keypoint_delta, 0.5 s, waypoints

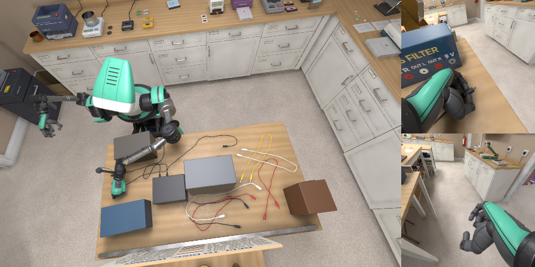R -954 978 486, 42 87 -25, -49 -2 -87, 17, tips 17 24 106, 17 69 108, 6 44 75, -10 40 66, -22 39 60. L -582 1112 147, -45 89 -4, -13 -2 99, 4, tips 18 -32 107, 18 -59 108, 7 -43 74, -9 -40 66, -22 -39 60. Base. Camera 1110, -5 90 43, 100 5 0

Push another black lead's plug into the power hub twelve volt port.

R500500500498499497502500504t500500500i500500500m500500500r500500500l500500500 L500482500501500496499500504t503476485i504522484m500500496r500500496l502500496 B500501500
